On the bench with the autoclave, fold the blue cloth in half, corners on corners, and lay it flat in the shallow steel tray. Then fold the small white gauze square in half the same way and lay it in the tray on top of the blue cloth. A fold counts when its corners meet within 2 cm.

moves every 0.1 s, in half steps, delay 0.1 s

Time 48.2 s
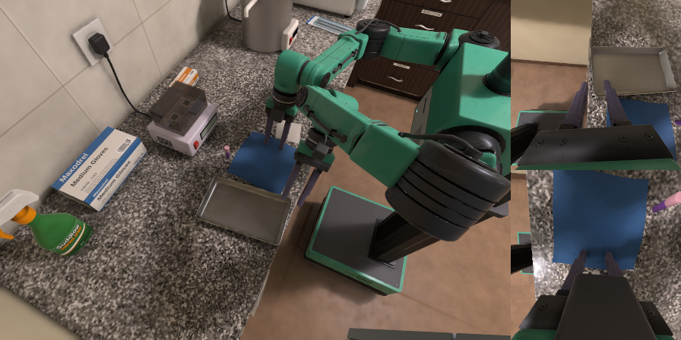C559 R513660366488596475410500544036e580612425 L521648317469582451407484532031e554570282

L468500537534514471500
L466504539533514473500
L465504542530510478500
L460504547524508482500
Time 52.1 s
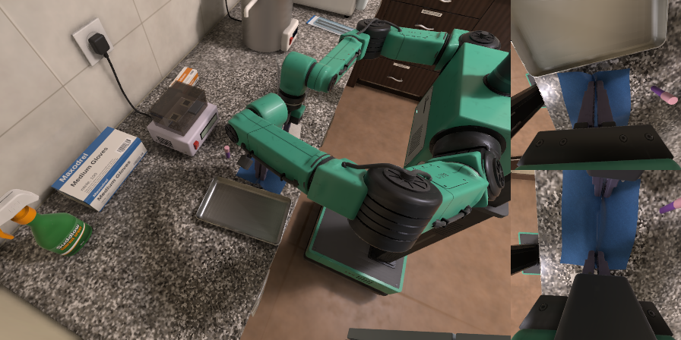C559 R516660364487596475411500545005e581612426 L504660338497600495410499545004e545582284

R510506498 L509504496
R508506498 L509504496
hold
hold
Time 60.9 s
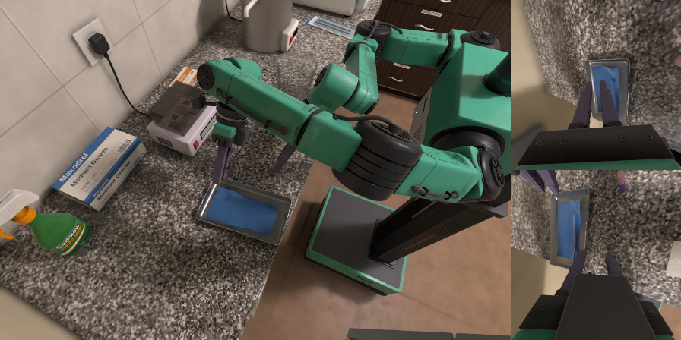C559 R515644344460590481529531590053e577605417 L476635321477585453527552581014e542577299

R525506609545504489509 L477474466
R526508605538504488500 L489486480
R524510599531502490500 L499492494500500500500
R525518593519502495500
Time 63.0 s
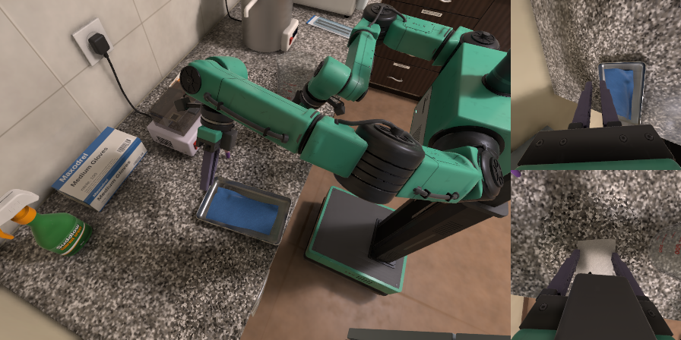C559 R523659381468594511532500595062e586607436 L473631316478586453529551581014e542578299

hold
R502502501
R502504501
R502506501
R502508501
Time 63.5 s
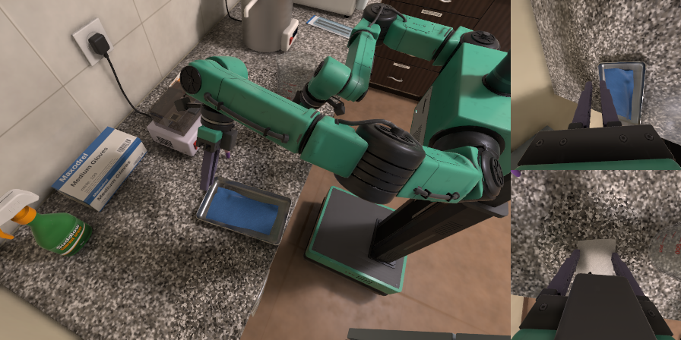C559 R523660381468594511532500595062e586608436 L473631316478586453529551581014e542578299

hold
hold
R502508500500500500492
R501508494
R500508490500500498490
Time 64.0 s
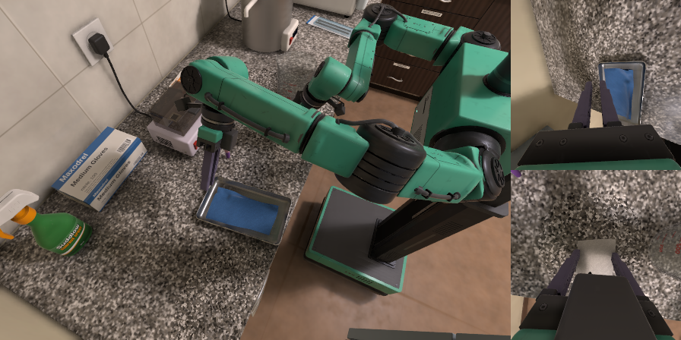C559 R523660381467594511532500595062e585608435 L473631316478586453528551581014e542578299

R500506492500500498493
R500506492500500498490
R498506492
R498506492500500500490
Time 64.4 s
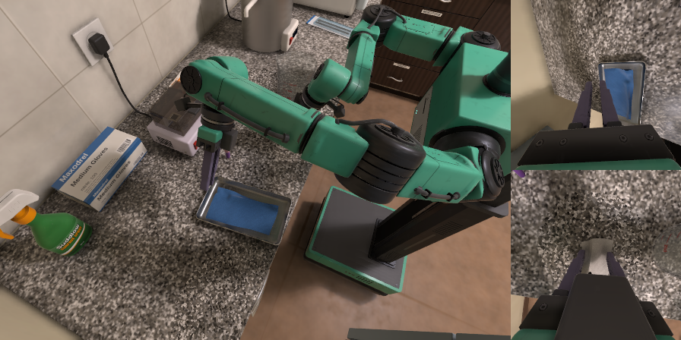C559 R523660379468594511532500595042e585608434 L473631316478586453529551581014e542578299

R500506492500500500490
R500506492500500500495
R500506492
R500506492500500498493
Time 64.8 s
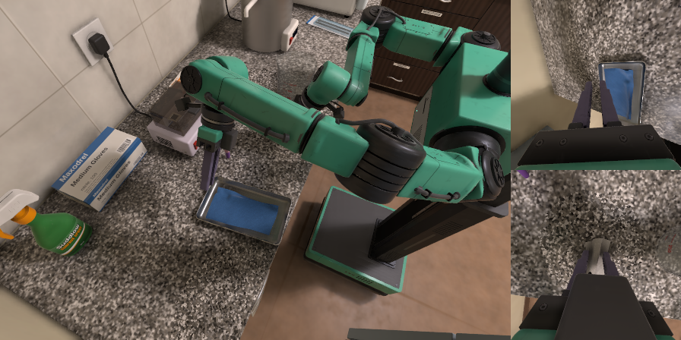C559 R522660377467594511532500595027e583608432 L473631316478586453528551581014e542578299

R500506492
R498506492500500500493
R498506492
R501506494500500500495
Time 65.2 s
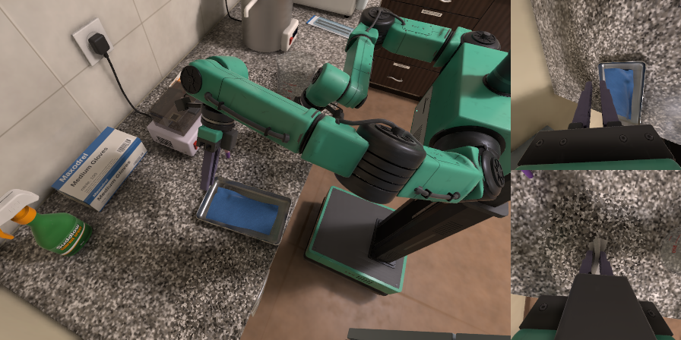C559 R521660375467594511532500595012e582608430 L473631316478586453528551581014e542578299

R501506494
R500506492498500499495
R500506492
R501506494
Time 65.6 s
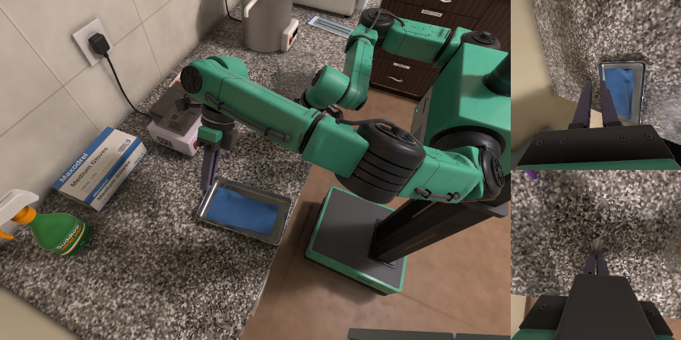C559 R521660374468594511532500595002e582608429 L473631316478586453528551581014e542578299

R501508496
hold
hold
R502486500
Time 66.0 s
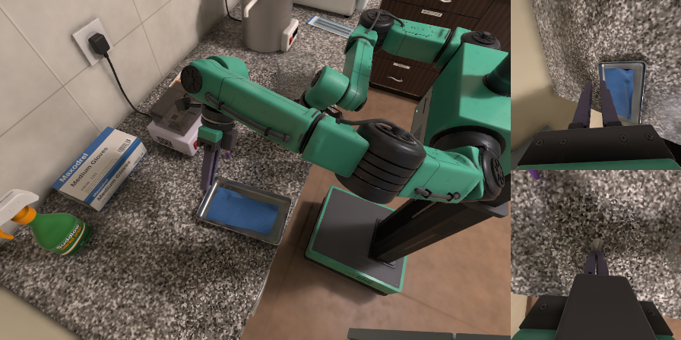C559 R521660373467594511532500595002e582608428 L473631316478586453528551581014e542578299

R501462498
R496444491498500500500
R493442479493498504500
R481458449477496508500
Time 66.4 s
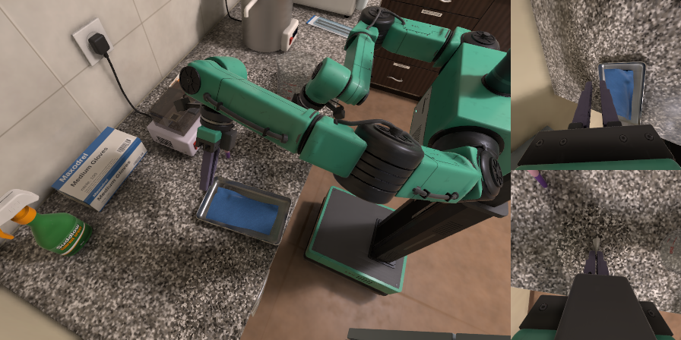C559 R520651371467594509532502595002e581604427 L473631316478586453529551581014e542578299

R468476421460496514500
R458488405453494518500e496526491
R457492399451492518500
R457492399449494519500
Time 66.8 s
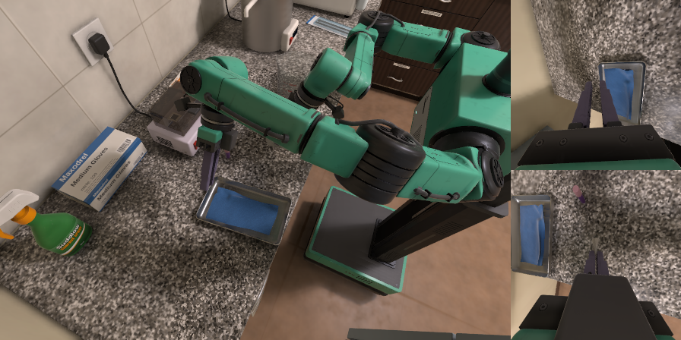C559 R513647356460591486528527592002e580607424 L473631316478586453529551581014e542578299

R458492397451494518500
R459492399459494516500
R457494401466496513500
R458494403472498511500e490516436
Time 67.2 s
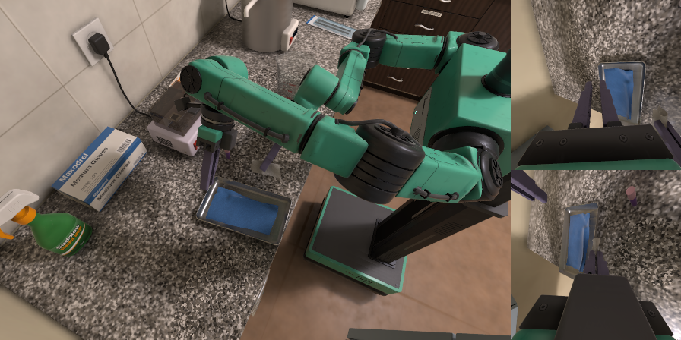C559 R502645331452574453518561577002e577617414 L473631316478586453529551581014e542578299

R461494409474498511500e492508434
R471496423478498510500
R478496444483498508500
R489498472
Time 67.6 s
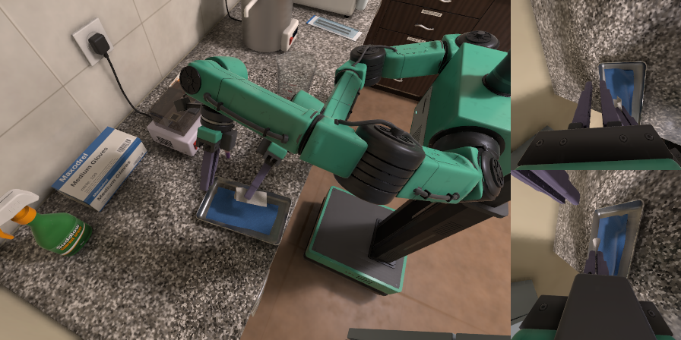C559 R494645313449562440513575565002e576619401 L473631316478586454529551581014e542578299

R501498494497500503500
hold
R502498501
hold
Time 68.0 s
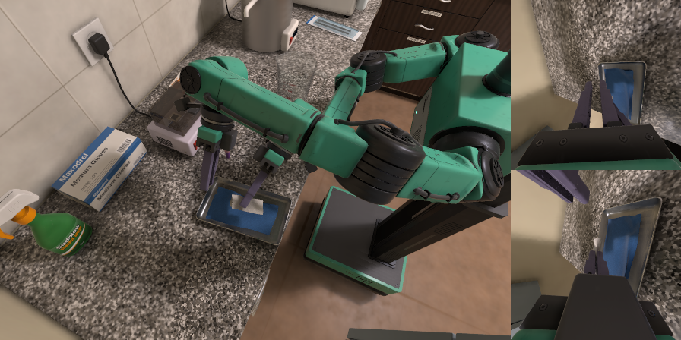C559 R492644311448559439512576563002e576619400 L473631316478586453529551581014e542578299

hold
hold
hold
R502512501
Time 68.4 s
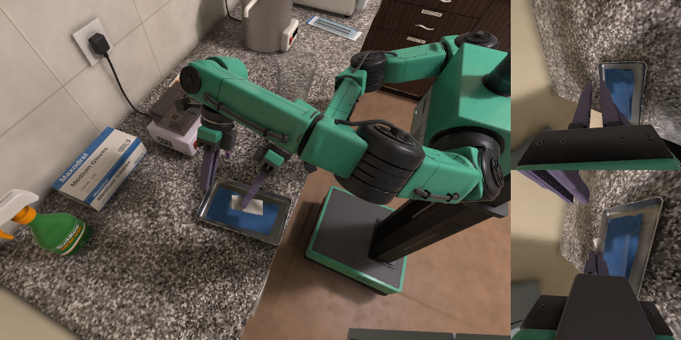C559 R492644310448559439512576564002e576619400 L473631316478586453529551581014e542578299

R502524501
R504528501498500500500
R503530503
R503530503
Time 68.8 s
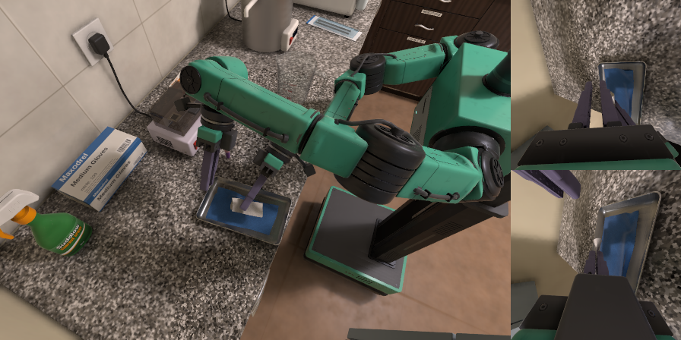C559 R492650311448559438512577563002e577623400 L473631316478586454529551581014e542578299

R502526501
R504514501
hold
hold
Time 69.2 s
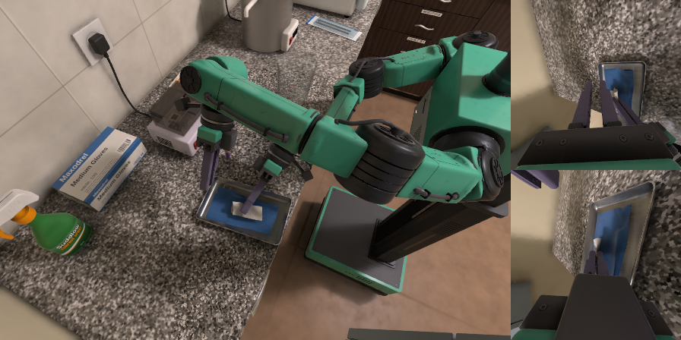C559 R492655311448559438512577563002e578625400 L473631316478586453529551581014e542578299

hold
R501490496500502502516
R500484492500502502526
R502482500
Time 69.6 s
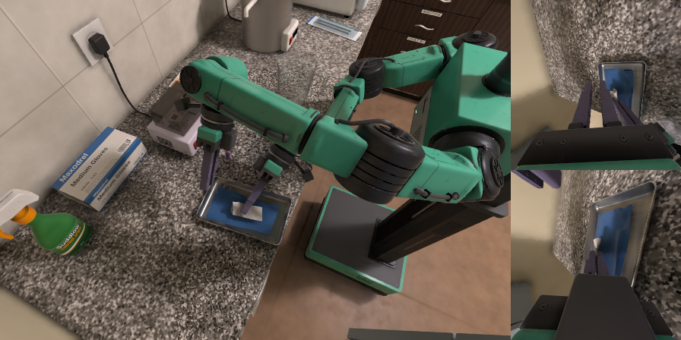C559 R492653310447559439512577563016e577624398 L473631316478586453529551581014e542578299

R505484513
R509488527
R509490537
R511482543508500498500e498484533
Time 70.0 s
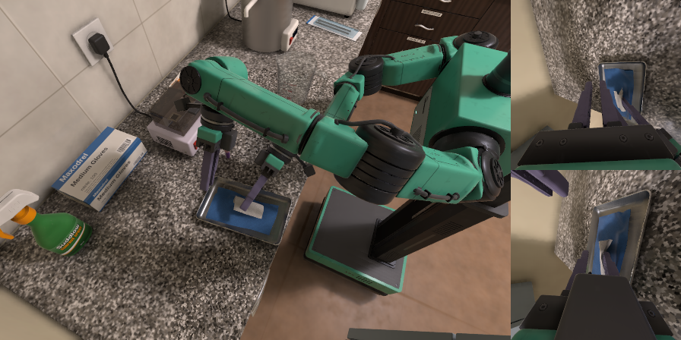C559 R493651315447558439512577563028e577624404 L473631316478586453529551581014e542578299

R513470544517500496500e492462525
R516462550527500493500
R519458559533500492500 L506498499500498502500
R528466573529500493500 L520500497502486510500
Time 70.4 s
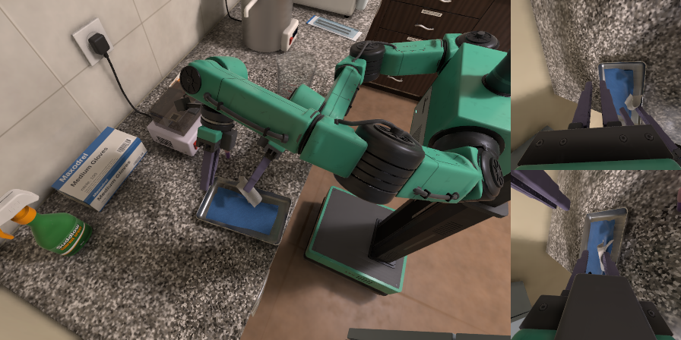C559 R496643326449571451515563576028e576615409 L473632316478586453528551581014e542578298

R538478587525500492500 L535504493505472519500
R544484596523500492500e513472561 L544504493506466523500
R544486596523500494500 L546504493508464525500
R544490596523502494500 L547506490508462525500
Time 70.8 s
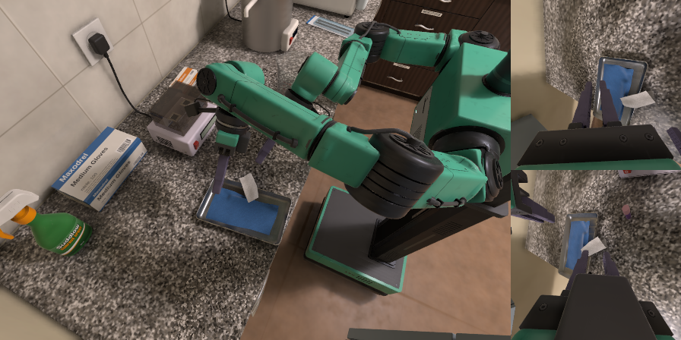C559 R504640346452580464517549586028e579609423 L481633314475584452499550587014e546575291

R544490596523502492500 L547508490508462525500e510502473
R544490596523500492500 L546508493508462525500e508504475
R545488598523500492500 L546510495508462525500e509502479
R545488598523500492500 L549510496508464525500
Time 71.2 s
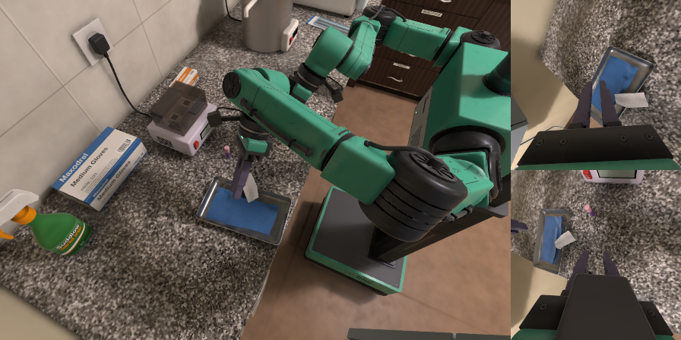C559 R514637367455587479520533592028e586606436 L491635312472582450465540585014e549575285

R544488594523500492500 L549510498509464527500
R538490579519500493500 L549512496509464527500
R529492561515502494500 L549514496510464524500
R517496535 L549514500510464524500
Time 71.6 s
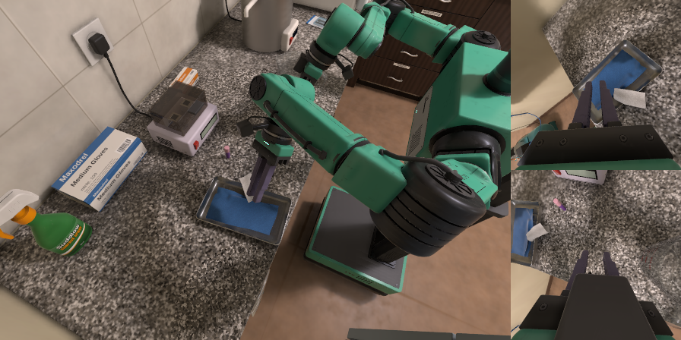C559 R521636383458590490521521596028e591604443 L500638312470580448440526575014e551575281

R507498511503500497500 L550516504511464526503
L553518505511464526500
L556520509511464526504e495504503
L556520511511466528500
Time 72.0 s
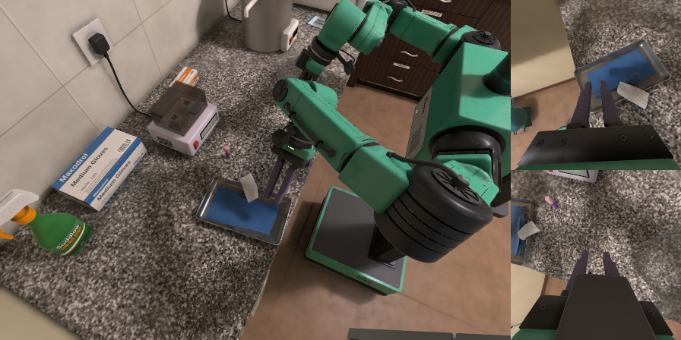C559 R522635386460591492522518596028e593603444 L513643313467577445416503554018e551576280

L554520511511466528500
L552518512512468524500
L544514512509472520500
L526508506505482513500
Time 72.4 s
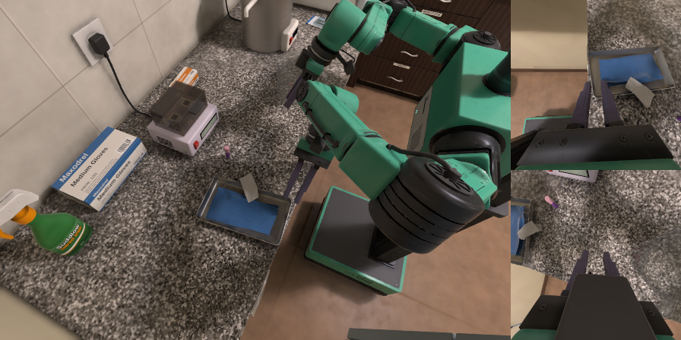C559 R522635386460591492522518596028e593603444 L523647316465575443407482533018e550575283

hold
hold
hold
hold
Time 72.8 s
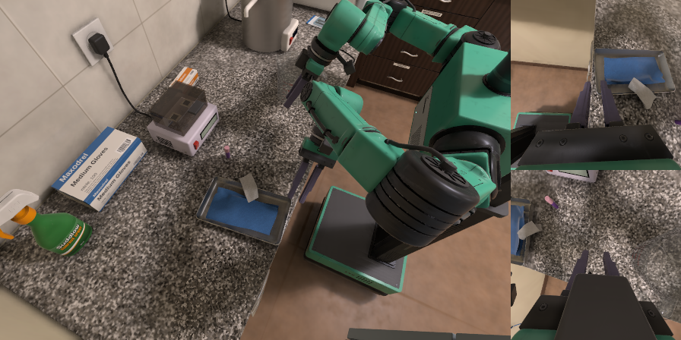C559 R522635386460591492522518596028e593603444 L524647316466575443407480530018e550575284

L496496507492524492500
L487494514482548484500
L483492516479556482500
L483492516479556482500e501498498
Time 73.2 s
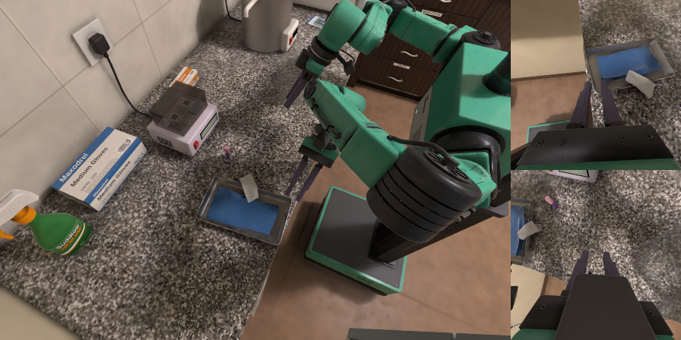C559 R522635386460591492522518596028e593603444 L522647318459573446415491552018e550574285

L485492516479556482500e502502493
L485494516479556482500
L487496515477556483500
L490498517474554486503
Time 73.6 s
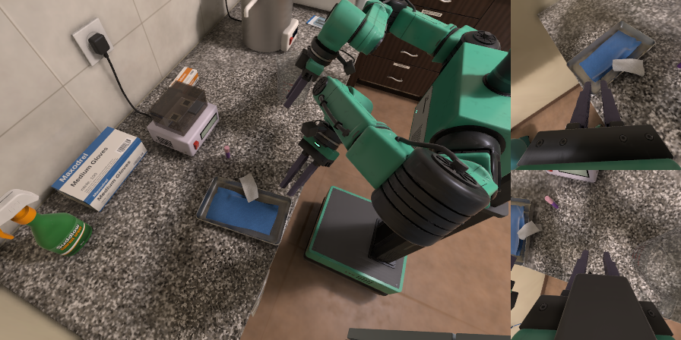C559 R522635386460591492522518596028e593603444 L518646322446571456450515585018e551573283

L489500515470552489500
L489500515469552491504
L491502515469552491500
L493502512469552491500
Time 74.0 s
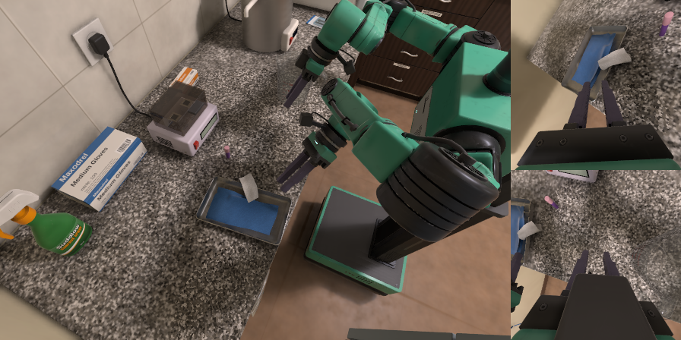C559 R522635386460591492522518596028e593603444 L515646325435566464489539591022e552571284

L493502512468552494500e504500491
L493504512468552494500
L489508513466550494500
L483508515462546497503e495502505
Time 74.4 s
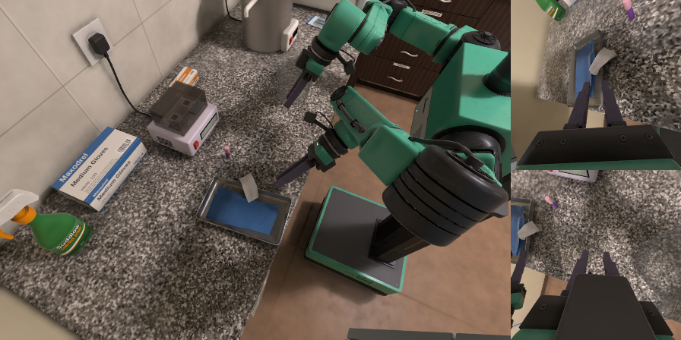C559 R522635386460591492522518596028e593603444 L513648328426562475526561575022e554570283

L479510515461546501500e487510507
L476514512460546504500e486514501
L478514510460546504500e490516500
L478514512459546502500e495504505
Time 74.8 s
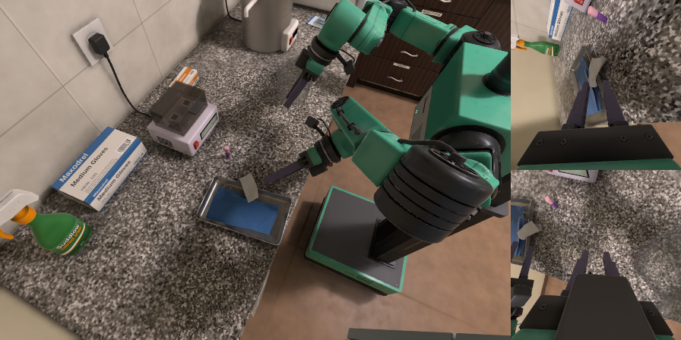C559 R522635386460591492522518596028e593604444 L507651331418555484545580539025e551573284

L479514514459544502500e496504501
L481512513462542503500e497510495
L489506507476526502500e499506494
L499502502
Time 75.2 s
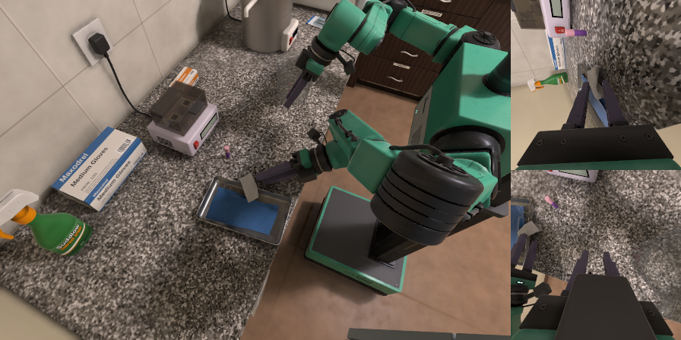C559 R522635386460591492522518596028e593603444 L503654333414551494550586503025e550574284

hold
hold
L494500499502500501500
L485504498
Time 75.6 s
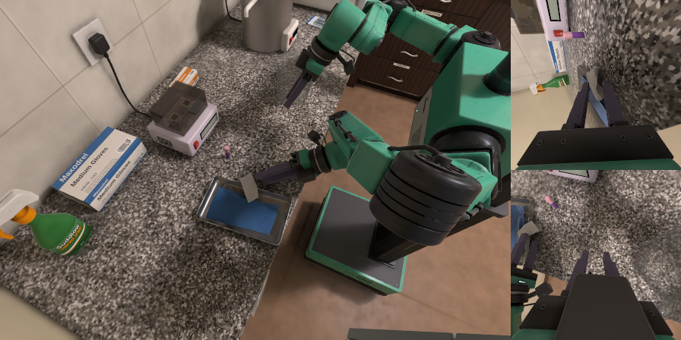C559 R522635386460591492522518596028e593603444 L502654333414550495550586503025e550574284

L483504496500500502500
L483502498
L485498499
L485496499
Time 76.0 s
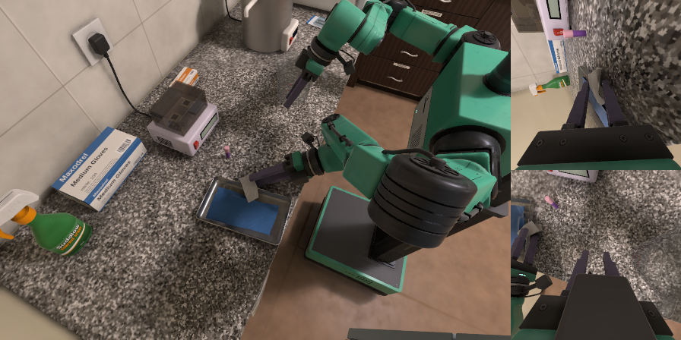C559 R522635386460591492522518596028e593603444 L498655332413550495549587503025e550575283

L485498499
L485498499
L492498500
hold
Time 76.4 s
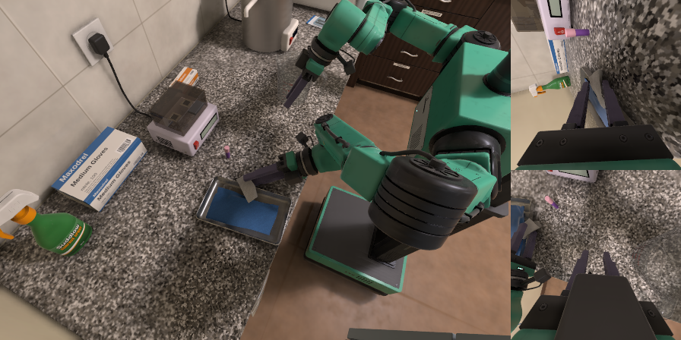C559 R522635386460591492522518596028e593603444 L494655332413550495550587503025e550575283

hold
L500498502
L497500503500500500494
hold
L502498500498500500488
